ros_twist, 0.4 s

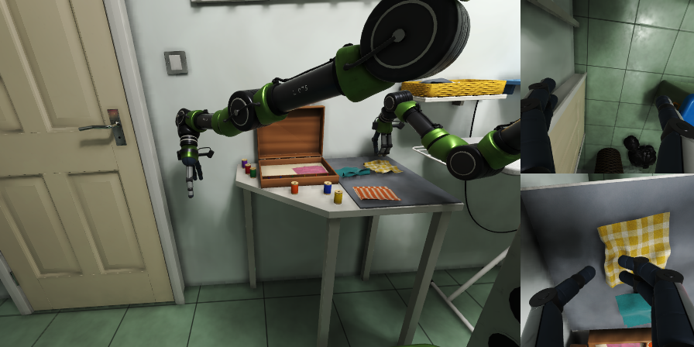R 688 -103 850, 0 0 -100, -100 0 0, 30, tips 0 -24 145, 12 22 147, -12 23 147. L 529 683 818, 0 0 -100, -100 0 0, 126, tips 0 75 145, 12 -74 147, -12 -74 147. Base. Camera -313 480 1200, 92 -5 -39, -7 -100 -4

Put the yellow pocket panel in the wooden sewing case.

right_twist: {linear: {x: 0.000, y: 0.002, z: -0.043}, angular: {x: 0.00, y: 0.00, z: 0.02}}
right_gripper: {position: 0.030}
right_thumb: {thumb_x: 0.000, thumb_y: 0.000, thumb_z: 0.000}
right_index: {index_x: 0.000, index_y: 0.000, index_z: 0.000}
right_middle: {middle_x: 0.000, middle_y: 0.000, middle_z: 0.000}
left_twist: {linear: {x: 0.000, y: 0.000, z: 0.000}, angular: {x: 0.00, y: 0.00, z: 0.00}}
left_gripper: {position: 0.126}
left_thumb: {thumb_x: 0.000, thumb_y: 0.000, thumb_z: 0.000}
left_index: {index_x: 0.000, index_y: 0.000, index_z: 0.000}
left_middle: {middle_x: 0.000, middle_y: 0.000, middle_z: 0.000}
cmd_vel: {linear: {x: 0.000, y: 0.000}, angular: {z: 0.000}}
